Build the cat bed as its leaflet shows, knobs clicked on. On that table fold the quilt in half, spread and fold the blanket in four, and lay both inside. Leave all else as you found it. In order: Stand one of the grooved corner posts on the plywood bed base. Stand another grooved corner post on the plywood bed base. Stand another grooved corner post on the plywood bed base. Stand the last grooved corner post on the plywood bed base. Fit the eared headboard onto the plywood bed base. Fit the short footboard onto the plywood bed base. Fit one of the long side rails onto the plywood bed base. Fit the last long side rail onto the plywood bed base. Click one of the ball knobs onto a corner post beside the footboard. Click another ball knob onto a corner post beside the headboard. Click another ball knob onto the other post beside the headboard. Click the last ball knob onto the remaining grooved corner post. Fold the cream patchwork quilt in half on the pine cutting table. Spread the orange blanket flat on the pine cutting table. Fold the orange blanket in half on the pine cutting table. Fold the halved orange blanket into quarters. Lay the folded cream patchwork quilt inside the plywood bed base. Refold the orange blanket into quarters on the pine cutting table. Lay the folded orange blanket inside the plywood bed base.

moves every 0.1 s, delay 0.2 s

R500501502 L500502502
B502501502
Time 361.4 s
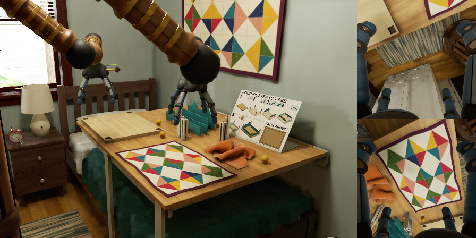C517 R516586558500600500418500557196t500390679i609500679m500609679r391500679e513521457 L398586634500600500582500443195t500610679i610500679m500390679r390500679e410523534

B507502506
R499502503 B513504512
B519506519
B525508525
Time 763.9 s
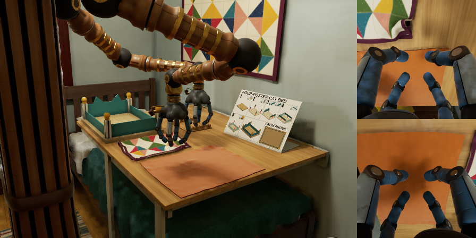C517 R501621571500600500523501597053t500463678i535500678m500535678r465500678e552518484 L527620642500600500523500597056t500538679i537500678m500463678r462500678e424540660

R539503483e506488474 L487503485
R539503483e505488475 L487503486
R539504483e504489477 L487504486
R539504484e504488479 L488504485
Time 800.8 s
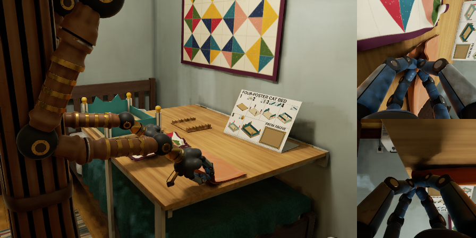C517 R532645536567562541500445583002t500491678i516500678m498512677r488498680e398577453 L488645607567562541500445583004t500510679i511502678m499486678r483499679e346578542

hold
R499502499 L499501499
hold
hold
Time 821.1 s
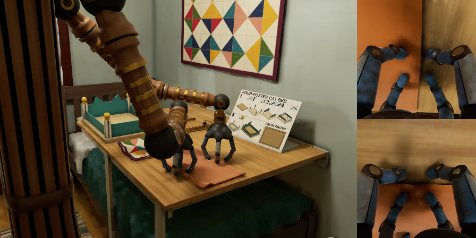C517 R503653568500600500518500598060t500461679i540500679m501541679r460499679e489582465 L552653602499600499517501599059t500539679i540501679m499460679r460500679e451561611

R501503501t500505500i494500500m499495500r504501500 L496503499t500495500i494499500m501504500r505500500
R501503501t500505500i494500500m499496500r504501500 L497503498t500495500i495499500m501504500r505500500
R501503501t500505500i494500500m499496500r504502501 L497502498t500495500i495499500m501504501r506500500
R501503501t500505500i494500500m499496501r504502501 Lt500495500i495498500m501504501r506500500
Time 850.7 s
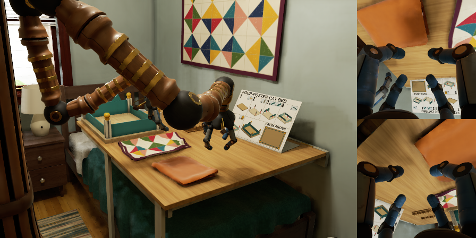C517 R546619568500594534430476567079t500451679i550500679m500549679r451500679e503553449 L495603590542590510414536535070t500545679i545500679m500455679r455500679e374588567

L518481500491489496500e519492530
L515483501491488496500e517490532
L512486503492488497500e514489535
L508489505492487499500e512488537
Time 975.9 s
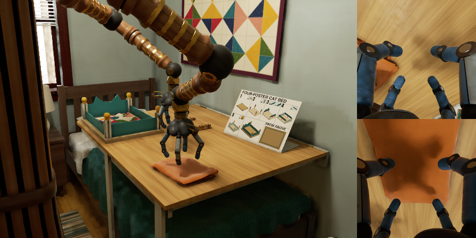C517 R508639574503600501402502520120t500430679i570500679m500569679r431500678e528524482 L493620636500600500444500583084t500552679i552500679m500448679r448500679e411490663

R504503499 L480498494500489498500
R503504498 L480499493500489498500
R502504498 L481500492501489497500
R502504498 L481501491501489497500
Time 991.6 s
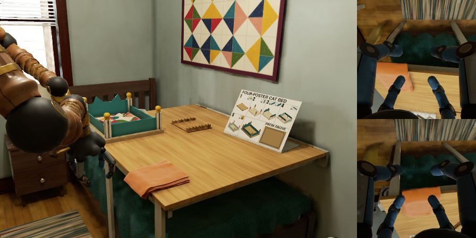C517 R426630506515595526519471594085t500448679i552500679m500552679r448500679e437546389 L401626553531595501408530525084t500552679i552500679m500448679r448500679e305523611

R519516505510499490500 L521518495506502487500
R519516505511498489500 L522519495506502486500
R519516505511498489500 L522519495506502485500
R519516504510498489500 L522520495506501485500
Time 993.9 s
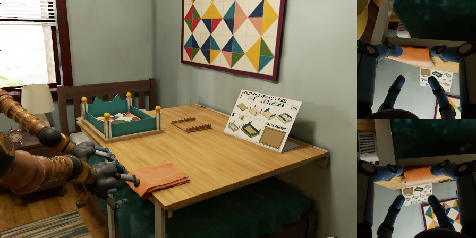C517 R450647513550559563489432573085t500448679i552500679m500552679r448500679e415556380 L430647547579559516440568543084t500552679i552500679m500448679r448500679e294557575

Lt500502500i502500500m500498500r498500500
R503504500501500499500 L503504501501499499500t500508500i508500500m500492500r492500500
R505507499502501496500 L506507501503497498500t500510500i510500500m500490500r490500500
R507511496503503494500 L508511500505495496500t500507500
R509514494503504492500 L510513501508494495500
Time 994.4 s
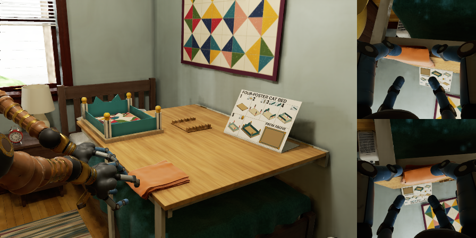C517 R451648512552557563487432572085t500448679i552500679m500552679r448500679e412558380 L431648547579558519440568543097t500559679i558500679m500442679r442500679e294559571

R511516493504504490500 L513516500509492494500
R513518493505504488500e479509504 L515518500510491493500
R513520493505505487500e492505509 L516518501511490493500
R513519493505505488500 L518518501511490493500e524511463
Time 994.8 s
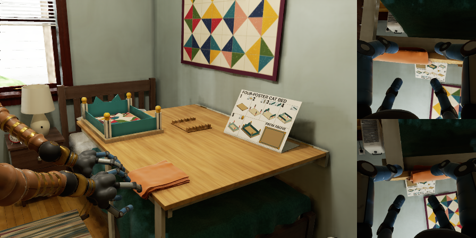C517 R456654509564545563481430569085t500448679i552500679m500552679r448500679e400563383 L435654548581547534442567546104t500562679i562500679m500438679r438500679e298567553

R510514496504503491500 L521514503508492494500e526507471
R507509498502502494500 L524510505505495496500
R503505500501501497500 L527506509503498498500
R502503500 L528503510
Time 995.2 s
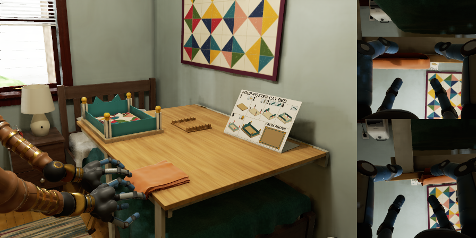C517 R460659506572532562474429566085t500448679i552500679m500552679r448500679e399566391 L443659549580535548442567547104t500562679i562500679m500438679r438500679e310571534

L527503511500500500500e509502470
L525504510
L521504509500499500500
L516507507
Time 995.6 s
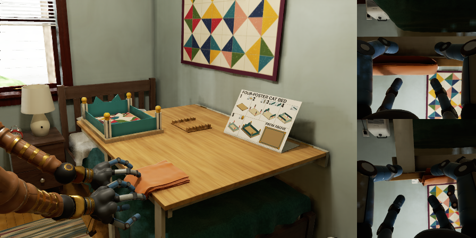C517 R460659506572531562474429566085t500448679i552500679m500552679r448500679e399566391 L451659551580535548442566548104t500562679i562500679m500438679r438500679e315572521

hold
L506509504
hold
R501502502500500499500
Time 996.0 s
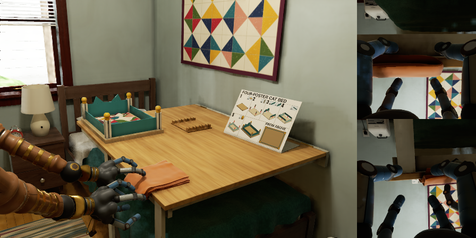C517 R460659506572531562474429566085t500448679i552500679m500552679r448500679e399566391 L455659553580535549442566547104t500562679i562500679m500438679r438500679e321571510

hold
hold
hold
hold
R501502503
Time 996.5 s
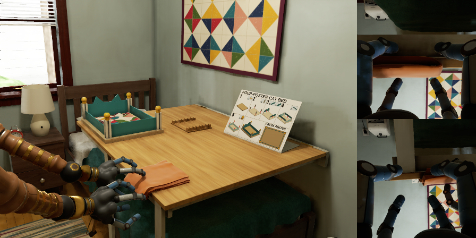C517 R460659506573530562474429566085t500448679i552500679m500552679r448500679e399566392 L455659553580535549442566547104t500562679i562500679m500438679r438500679e321571510

L505509503
hold
hold
hold
L506505501
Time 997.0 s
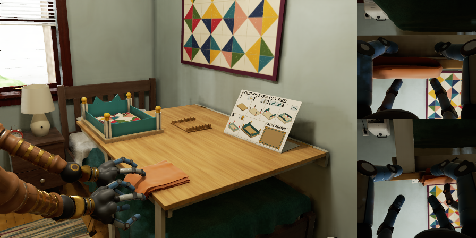C517 R460659506573530562474430566085t500448679i552500679m500552679r448500679e399566392 L455659553580535549442566547104t500562679i562500679m500438679r438500679e321571510

L507503500
L508501499
L507499500500499499500
L507497500
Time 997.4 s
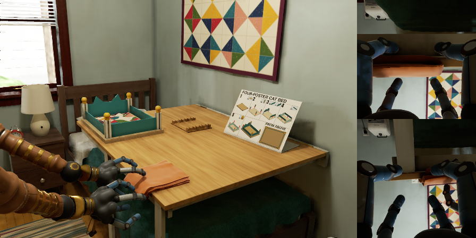C517 R460659506573530562474429566085t500448679i552500679m500552679r448500679e399566392 L455658553580535549442566547104t500562679i562500679m500438679r438500679e320572510

L507497500
L507496500
L506496501500501499500
L506498500
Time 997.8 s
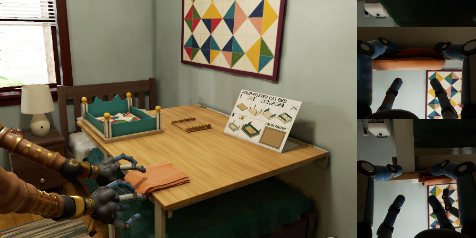C517 R460659506573530562474429566085t500448679i552500679m500552679r448500679e399566392 L455654552580535549442567547104t500562679i562500679m500438679r438500679e317572514

L507500500
L507501500
hold
hold
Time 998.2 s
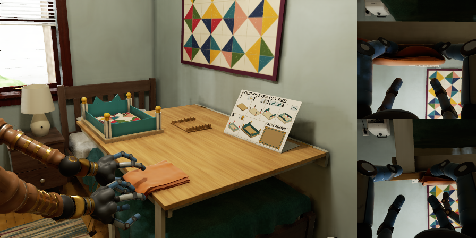C517 R460659506573530562474430566085t500448679i552500679m500552679r448500679e399566392 L455651551580534549443567547104t500562679i562500679m500438679r438500679e314572524

hold
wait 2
L507502502
hold
hold
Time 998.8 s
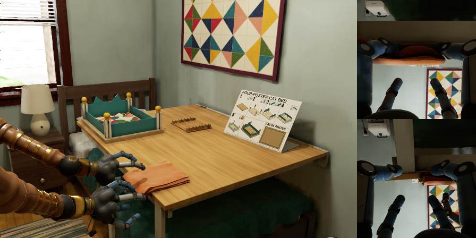C517 R460659506573530562474430566085t500448679i552500679m500552679r448500679e399566392 L455651551580534549443567547104t500562679i562500679m500438679r438500679e314572524

hold
L506503503t500495500i495500500m500505500r505500500
L505504504500502499500
L504505505500503499500t500495500i495500500m500505500r505500500
L503505505500503499500t500495500i495500500m500506500r505500500
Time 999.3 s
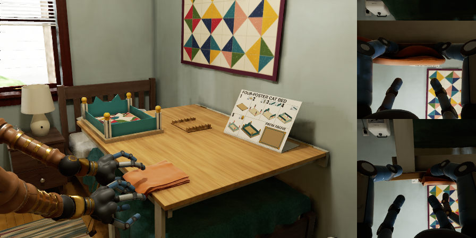C517 R460659506573530562474429566085t500448679i552500679m500552679r448500679e399566392 L455651551581534548443567547100t500559679i560500679m500440679r440500679e314572526

L504505504499503499500t500495500i495500500m500506500r505500500
L504504505499503499500t500495500i495500500m500506500r505500500
L504504503499503499500t500495500i495500500m500506500r505500500e493496526
L503504503499503499500t500495500i494500500m500506500r505500500e493496525
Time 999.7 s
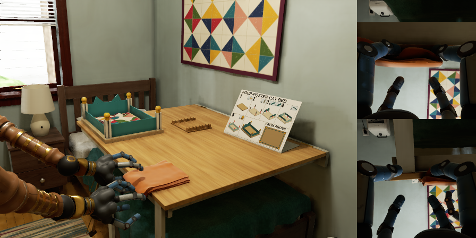C517 R460659506573530562474430566085t500448679i552500679m500552679r448500679e399566392 L454652552583534545446568549088t500554679i555500679m500446679r445500679e313572531

L503505504t500495500i494500500m500506500r505500500e492497522
L503505504500503500500t500495500i494500500m500506500r505500500e492497520
L503504504499503500500t500495500i494500500m500506500r505500500
L502504505499503499500t500495500i494500500m500506500r505500500
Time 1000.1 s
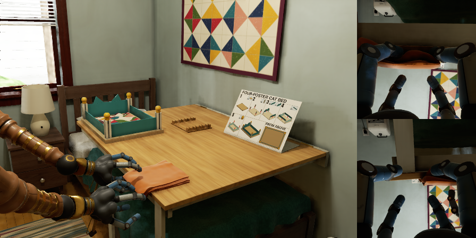C517 R460659506573530562474429566085t500448679i552500679m500552679r448500679e399566392 L453653552585533541449569551073t500547679i548500679m500454679r452500679e313571539

L502505503499503499500t500495500i494500500m500506500r505500500
L502505504499503499500t500495500i494500500m500506500r505500500
L502504503499503499500t500495500i494500500m500506500r505500500
L502504503500503500500t500495500i494500500m500506500r505500500
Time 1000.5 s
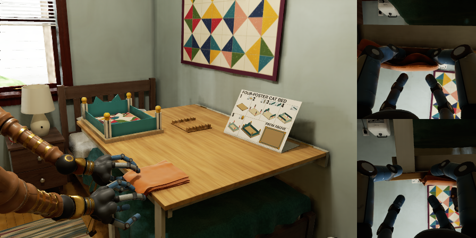C517 R460659506573530562474430566085t500448679i552500679m500552679r448500679e399566392 L452654553587533536451570552060t500541679i542500679m500461679r458500679e312569544

L502504503500503500500t500495500i493500499m500506499r505500500
L502504503499503499500t500495500i493500499m500506499r505500500
L501505504499503499500t500495500i494500500m500506500r505500500
L501505504499503499500t500495500i495500500r505500500
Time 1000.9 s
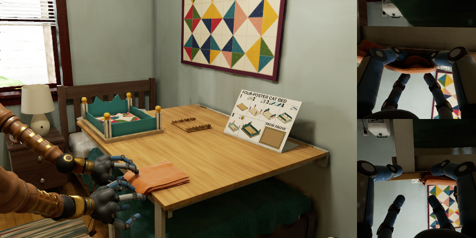C517 R460659506573530562474430566085t500448679i552500679m500552679r448500679e399566392 L452654554588533533454571553048t500535679i536500679m500467679r463500679e312569547

L501504503499503500500t500495500i494500500m500505500r505500500
L501504504500503500500t500495500i494500500m500506500r505500500
L501505504500503499500t500495500i494500500m500506500r505500500
L501505502499503499500t500495500i493500499m500506499r506500500
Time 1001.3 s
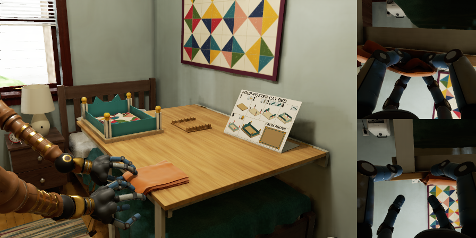C517 R460659506573530562474430566085t500448679i552500679m500552679r448500679e399566392 L451655555590533528457572554035t500528679i529500679m500473679r469500679e312567552

L501505503499503500500t500495500i493500499m500507499r506500500
L501505503499503500500t500494500i493499499m500507499r506500500
L501505503499503499500t500494499i493499499m500507499r507500499
L501505504499503499500t500493499i492499498r507501499
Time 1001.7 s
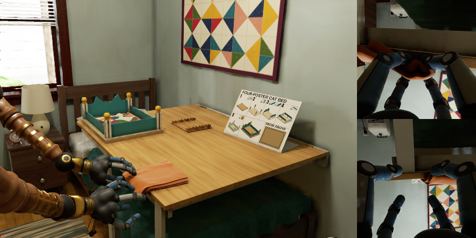C517 R460659506573530562474430566085t500448679i552500679m500552679r448500679e399566392 L450656555592532524460573555026t500523680i524501680m500477680r474500680e313566556

L501505503499503500500t500495499i491499498m500504498r508501499
L500505503499503500500i494500497m501507497r505501498
Lt500487493i480500490m501522489r519501490
Lt500478487i468500480m501535479r531501480
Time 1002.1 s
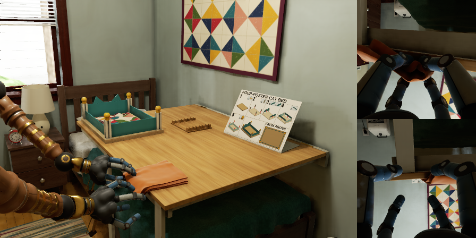C517 R460659506573530562474430566085t500448679i552500679m500552679r448500679e399566392 L450657556593532519463574556023t500520681i521500681m499477681r477499681e314564561

Lt500473482i461499472m501542471r538502473
Li464498474m502539473r536502475
Lt500476484m503537473r534503476
hold
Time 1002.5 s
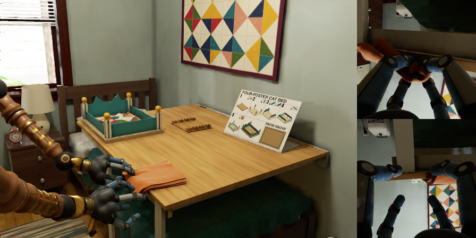C517 R460659506573530562474430566085t500448679i552500679m500552679r448500679e399566392 L449657556593532518464575556013t500516678i516502679m497483679r482497678e314564561

hold
Lm503537474
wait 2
R502503504500501500500t500494500i506500500m500506500r494500500
R503503507t500488500i511500500m500511500r489500500
R503502511499502500500t500484500i516500500m500516500r484500500
R504503513498503500500t500483500i518500500m500517500r483500500
R505503515498503500500m500513500
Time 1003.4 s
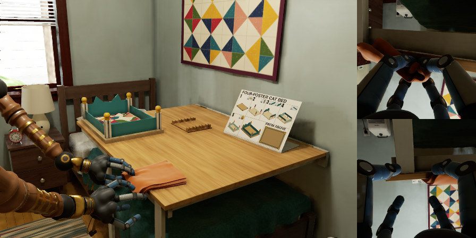C517 R460659507573531561475430566101t500439679i559500679m500560679r440500679e397567394 L449657556593532518464575556013t500516678i516502679m497483679r482497678e314564561

R505503517499503500500r493500500
R505503518499504500500
R506503519498504500500
R507503519498503500500
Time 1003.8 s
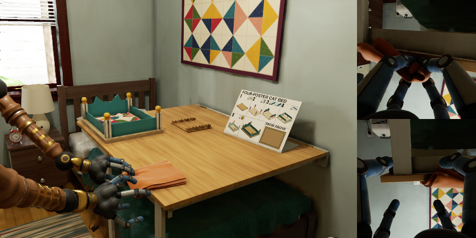C517 R462660514576532556478431569129t500426679i574500679m500574679r426500679e392569402 L449657556593532518464575556013t500516678i516502679m497483679r482497678e314564561

R507503520499503500500e484504513
R508504520499504500500
R510503520499503501500
R513503518
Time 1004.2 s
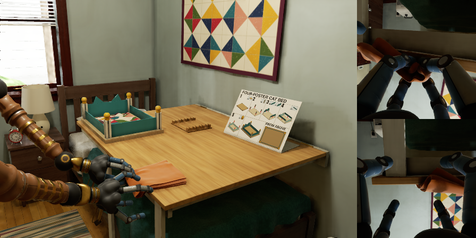C517 R464660521579534551482433572130t500425679i575500679m500575679r426500679e383572413 L449657556593532518464575556013t500516678i516502679m497483679r482497678e314564561

R517504515500501500500e485501514
R518504515e481501518
R518504514500501500500e484499520
R517506513e489498518
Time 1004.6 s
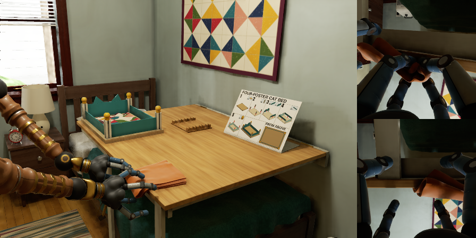C517 R468661526580535549484434573130t500425679i575500679m500575679r426500679e373572425 L449657556593532518464575556013t500516678i516502679m497483679r482497678e314564561

R516508511e492498515
R512510508e496499507
R509509506e499500500
hold
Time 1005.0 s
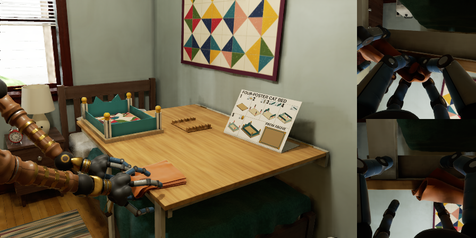C517 R473660529580535549485434574130t500425679i575500679m500575679r426500679e369571436 L449657556593532518464575556013t500516678i516502679m497483679r482497678e314564561

R504508504
hold
hold
hold
hold
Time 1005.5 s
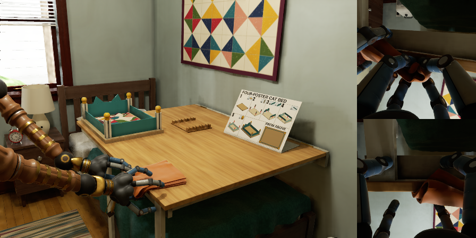C517 R474660530580535549485434574130t500425679i575500679m500575679r426500679e369571437 L449657556593532518464575556013t500516678i516502679m497483679r483497678e314564561

R504508503
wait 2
R505507503
R505506503
R504503502
R504501502501499499500
R504500502e509504473
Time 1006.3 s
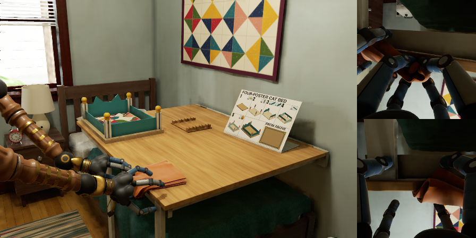C517 R474659529580536548485434574130t500425679i575500679m500575679r426500679e369571435 L449657556593532518464575556013t500516678i516502679m497483679r483497678e314564561

R503501502
R503501504500499500500
R511499498500501499500
R513498494501502499500
